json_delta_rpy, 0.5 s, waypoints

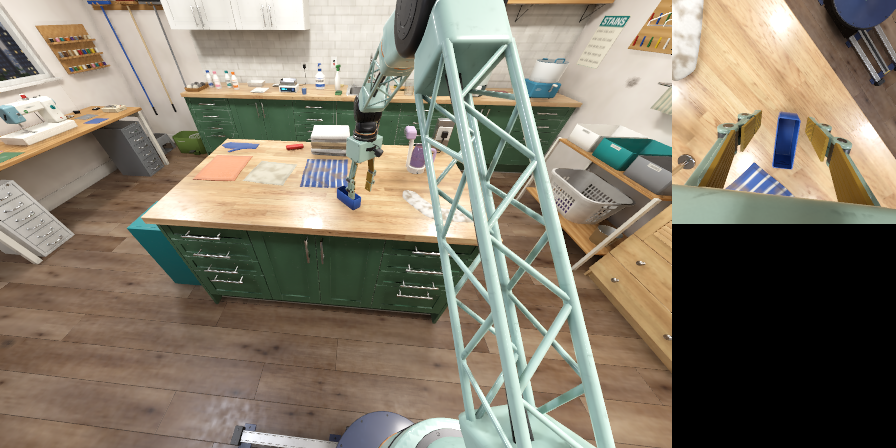R 913 185 105, 0 0 -100, -67 74 0, 88. Base. Camera 62 218 683, 73 7 -68, 9 -100 0

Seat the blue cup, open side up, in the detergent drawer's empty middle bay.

{"arm": {"position": {"x": 0.4, "y": 16.6, "z": 0.2}, "rotation": {"roll": 0.0, "pitch": -0.4, "yaw": 0.5}}}
